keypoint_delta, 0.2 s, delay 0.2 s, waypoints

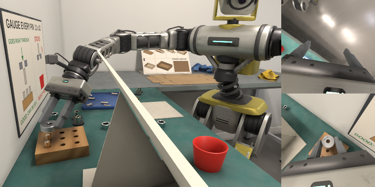R -218 213 462, -28 71 -65, -92 -1 39, 42. L 505 136 316, 0 100 0, 71 0 -70, 110. Base. Camera 1096, 1 28 96, 100 -3 0

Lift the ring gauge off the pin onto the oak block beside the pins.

R533515487463497513537497482 L500500500 B499500500
